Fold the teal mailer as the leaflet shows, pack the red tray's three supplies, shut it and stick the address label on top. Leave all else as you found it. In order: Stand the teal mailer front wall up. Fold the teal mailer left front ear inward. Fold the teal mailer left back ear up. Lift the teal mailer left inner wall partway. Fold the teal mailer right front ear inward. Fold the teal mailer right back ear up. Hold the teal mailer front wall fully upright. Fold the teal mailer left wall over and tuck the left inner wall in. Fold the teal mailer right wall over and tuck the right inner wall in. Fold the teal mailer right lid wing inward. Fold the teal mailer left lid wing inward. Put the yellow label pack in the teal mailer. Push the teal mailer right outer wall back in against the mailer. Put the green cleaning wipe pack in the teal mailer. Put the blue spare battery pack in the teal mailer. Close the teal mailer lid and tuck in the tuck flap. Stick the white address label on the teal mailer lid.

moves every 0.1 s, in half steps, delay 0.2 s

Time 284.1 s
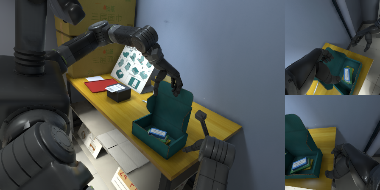C526 R558608376465573559588504547064t515508624i521587625m504586625r488587621l473590609e521605272 L531569409500600500402500480064t515494625i521414626m504415626r488416622l473415609e454529466

L570470468500462500500t500496500i500504500m500505500r500505500l500506500
L568476469502464499500t500496500i500505500m500505500r500505500l500506500
L541486479502476499500t500496500i500505500m500505500r500505500l500506500
L512492493t500496500i500505500m500505500r500505500l500506500
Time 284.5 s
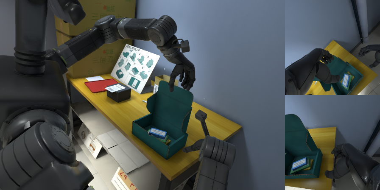C526 R558608377465573559588505547064t515508624i521587625m504586625r488587621l473590609e521605272 L543561403499600499411499454055t515490625i521419626m504422626r488422622l473423609e465522451

Lt499495500i500505500m500506500r500505500l500505500
Lt500495500i500506500m500506500r500505500l500505500
L498498501t500495500i500506500m500506500r500505500l500505500
Lt500494500i500506500m500506500r500505500l500505500
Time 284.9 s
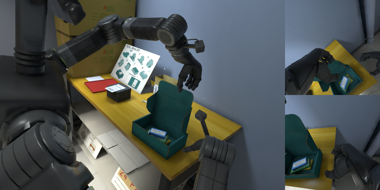C526 R558608377465573558588504547064t515508624i521587625m504586625r488587621l473590609e521605272 L547560401500600500415500447041t515484625i521427626m504430626r488429622l473431609e469521444

Lt500494500i500506500m500506500r500505500l500505500 B498497506
Lt500494500i500506500m500506500r500505500l500504500 B494488520
Lt500494500i500506500m499506500r500505500l500504500 B490478539
Lt500494500i500506500m499506500r500505500l500504500 B487470552
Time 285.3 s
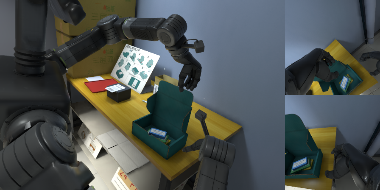C526 R558608378464573558587505548064t515508624i521587625m504586625r488587621l473590609e521605272 L547560402500600500416500446028t515478625i521434626m505436626r488435622l473436609e469521443

Lt500493500i500506500m500506500r500505500l500504500 B485467557
Lt500493500i500506500m500506500r500505500l500505500 B486469553
Lt500493500i500506500m500506500r500505500l500504500 B489476542
Lt500493499i500507499m500505499r500505500l500505500 B494487524
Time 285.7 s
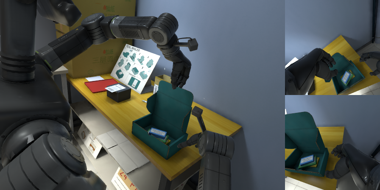C526 R553608383456573552579504561064t515508624i521587625m504586625r488587621l473590609e532605274 L538560406500600500425500434013t515470625i521441626m504444626r488441622l473441609e456521436

Lt500493499i500506499r500505500
Lt500494500
hold
Lt500495500i500501500
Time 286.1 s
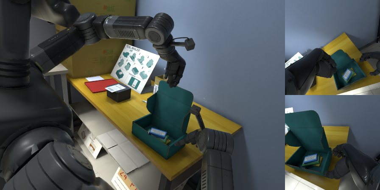C526 R551608386453573549575505566064t515508624i521587625m504586625r488587621l473590609e539605277 L535560408500600500429500430000t515462624i521449625m504450625r488448622l473447609e449521432

Lt501490496i500506498m500502499
L498498497t502477489i499514494m501506497
Lt503474487i498516493m501507497
Lt502484493i498511495m500504498
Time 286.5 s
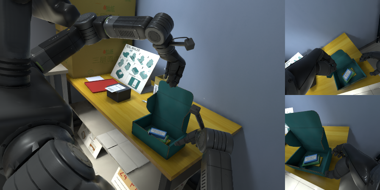C526 R551608386453573549575504566064t515508624i521587625m504586625r488587621l473590609e538605276 L535560408500600500429500430000t515458624i521448626m504450625r488449622l473447609e449521432

Lt501494498i497506498m500501500
Lt500503501i497500500m500499500
R497498502 L501498502
R490506518 L522500517
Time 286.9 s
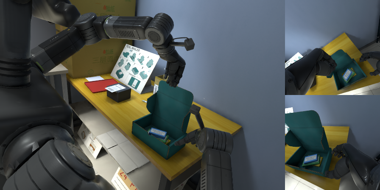C526 R551608386453573549575504566064t515508624i521587625m504586625r488587621l473590609e538605276 L535560408500600500429500430000t514454623i522449626m504450625r488449622l473447609e449521432

R484516534 L545502533t500501499m499500500
R483522537 L556506540
R486524527 L554508541
R492524514 L548512538
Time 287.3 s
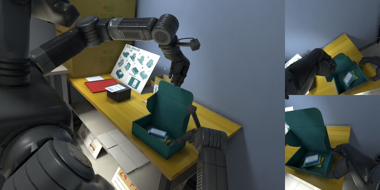C526 R549611391452573549575505566064t515508624i521587625m504586625r488587621l473590609e538607279 L541561412499600500429500430000t514456622i522449626m504450625r488449622l473447609e452523430

R495522503 L537514533
R497518499 L520510521i500501500
R497516499 Lm501500500
R496516500 L497498502
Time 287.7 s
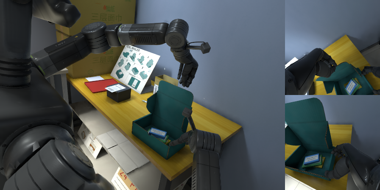C526 R548616393453573549575504566064t516508624i521587625m504586625r488587621l473590609e537610282 L551564420499600500429499430000t513457622i522449625m503450625r488449622l473447609e458528427

Rt495500500
Rt494500500i499500500
Rt493500500
Rt492500500
Rt491500500i498500500 L499504503m500501500
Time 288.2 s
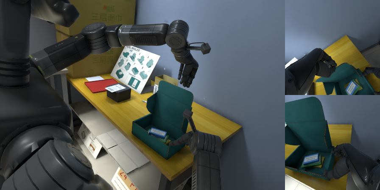C526 R549616393452573550575504566064t519507624i522586625m504586625r488587621l473590609e536610282 L551564420500600500429500430000t514457622i522449626m504450625r488449622l473447609e459529427

L500514504e502500499
Rt490501500 L500520504
Rt490501500 L499516503
Rt489501500 L495512496502500496500
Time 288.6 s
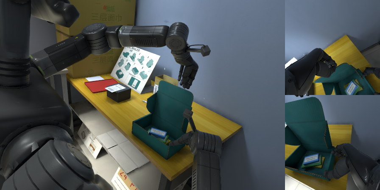C526 R549616393452572550575504566065t518507624i521586625m504586625r488587621l473590609e536610282 L552566421500600500429500430000t514457622i522449626m504450625r488449622l473447609e459529427

Rt489501499 L486504490506498494500i499502499m500502500r500504500l500504500
Rt488501499 L479506482508500490500t501496499i499504498m500503499
L475510478511500488500
Rt487501499 L473514477513500487500t502496500
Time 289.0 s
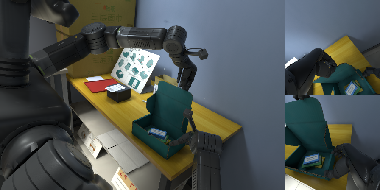C526 R548616393452572550575505566064t518507625i521587625m504586625r488587621l473590609e536610282 L550568419503600503429504429000t514457622i522450626m504451625r488451622l473449609e457529428

L473518477513500487500
Rt487501499 L475526478513500487500t502496500i499504499
Rt486500499i500499500 L476532480514500489500r500501499
L479540482512500490500
